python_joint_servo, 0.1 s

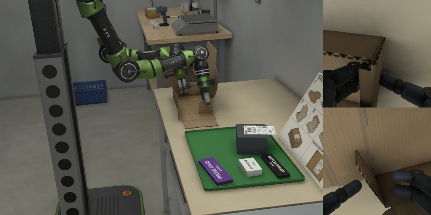R joints -14 15 83 -27 -99 -73, 572 -119 870, 15 24 -96, 5 97 25, 44, tips 0 -31 130, 12 30 130, -12 30 131. L joints -19 4 91 -32 -98 -73, 497 123 835, 12 -16 -98, 3 99 -16, 2, tips 0 9 125, 12 -10 130, -12 -11 128. Torso joints 702. Base. Camera 210 -1882 1589, 8 92 -38, 99 -11 -5
right.servo_j([-0.249, 0.260, 1.451, -0.469, -1.724, -1.275])
right.gripper.move(0.044)
right.move_thumb(0.000, -0.031, 0.130)
right.move_index(0.012, 0.030, 0.130)
right.move_middle(-0.012, 0.030, 0.131)
left.servo_j([-0.326, 0.075, 1.582, -0.550, -1.703, -1.277])
left.gripper.move(0.002)
left.move_thumb(0.000, 0.009, 0.125)
left.move_index(0.012, -0.010, 0.130)
left.move_middle(-0.012, -0.011, 0.128)
torso.move(0.702)
base.move(0.000, 0.000, 0.000)

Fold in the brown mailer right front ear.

right.servo_j([-0.257, 0.238, 1.494, -0.439, -1.723, -1.270])
left.servo_j([-0.328, 0.078, 1.548, -0.547, -1.684, -1.265])
left.gripper.move(0.000)
left.move_thumb(0.000, -0.004, 0.119)
left.move_index(0.012, 0.004, 0.123)
left.move_middle(-0.012, 0.002, 0.123)
torso.move(0.701)
